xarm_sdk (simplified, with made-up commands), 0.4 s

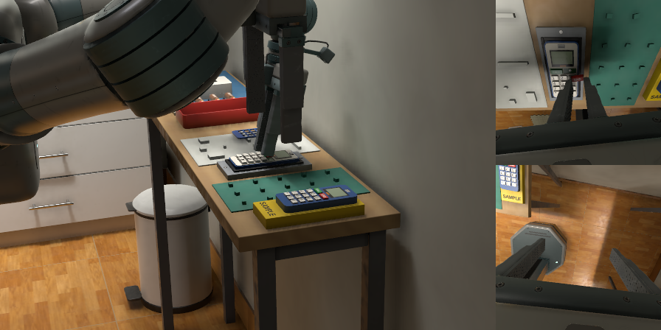R 417 -363 255, 0 0 -100, 0 -100 0, 128. L 557 104 51, -25 -4 -97, 13 -99 0, 21. Camera 92 -1325 555, 27 90 -34, 95 -30 -3
right.set_servo_cartesian([416.8, -363.0, 254.6, -179.9, 0.1, 0.0])
right.set_gripper_position(850)
left.set_servo_cartesian([557.0, 104.2, 50.8, 179.9, 14.9, 7.6])
left.set_gripper_position(142)

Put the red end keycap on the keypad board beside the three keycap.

right.set_servo_cartesian([416.8, -362.9, 254.4, -179.9, 0.1, -0.2])
left.set_servo_cartesian([564.7, 120.4, 47.5, 179.9, 15.0, -1.0])
left.set_gripper_position(127)
